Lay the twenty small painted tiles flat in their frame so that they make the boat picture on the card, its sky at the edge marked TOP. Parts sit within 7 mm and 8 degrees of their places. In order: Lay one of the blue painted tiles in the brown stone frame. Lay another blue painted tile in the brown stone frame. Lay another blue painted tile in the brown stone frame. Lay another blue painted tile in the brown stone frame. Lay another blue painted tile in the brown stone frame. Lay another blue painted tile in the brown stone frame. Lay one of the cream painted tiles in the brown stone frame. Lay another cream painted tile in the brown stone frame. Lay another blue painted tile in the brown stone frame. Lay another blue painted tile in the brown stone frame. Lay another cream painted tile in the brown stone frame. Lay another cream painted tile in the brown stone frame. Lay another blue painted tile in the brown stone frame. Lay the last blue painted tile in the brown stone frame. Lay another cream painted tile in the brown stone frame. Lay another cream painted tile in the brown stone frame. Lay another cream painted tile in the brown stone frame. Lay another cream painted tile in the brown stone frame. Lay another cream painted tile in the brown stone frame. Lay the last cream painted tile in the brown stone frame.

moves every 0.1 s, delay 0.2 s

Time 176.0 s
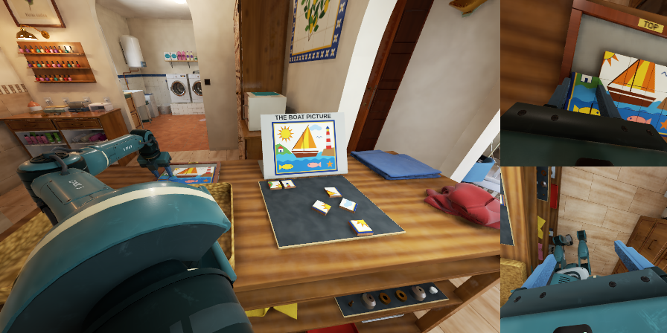C530 R596514227500600499554499416110e576483159 L400605411498594533600500506049e405544319 E557530

hold
hold
L500500500500500500510
L500500500500500500509
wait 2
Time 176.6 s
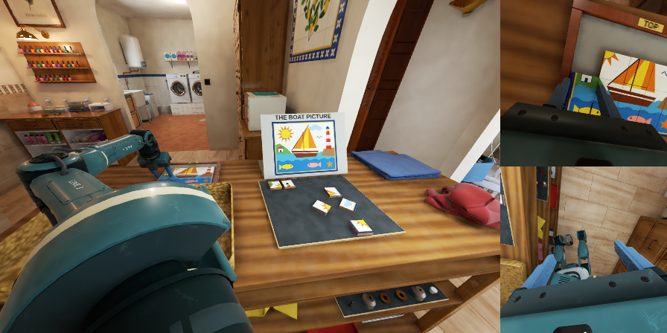C530 R596514227500600499554499416110e576483159 L400605411498594533600500506058e405544319 E557530

L500497500
L500493500
L505485499500502500500
L512476498500504500500e498497497
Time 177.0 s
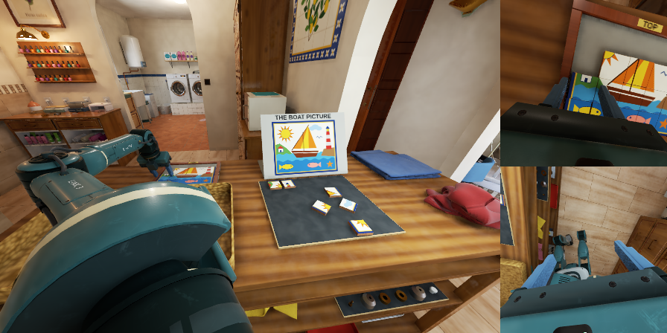C530 R596514227500600499554499416110e576483159 L400603411498594533600500506058e405544318 E557530

L525472497500508500500
L540473496500514500500
L552478495500518500500
L559484494500520500500
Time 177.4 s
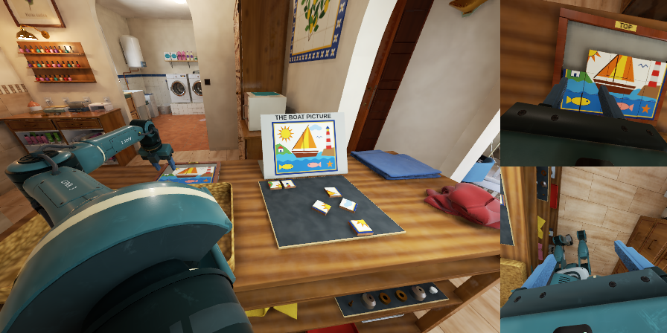C530 R596514227500600499554499416110e576483159 L410593410502594533600500494058e404542317 E557530

L562490494500521500500e504500507
L563496494500521500500e506503510
L563499494500521500500e509504515
L563500493499521500500
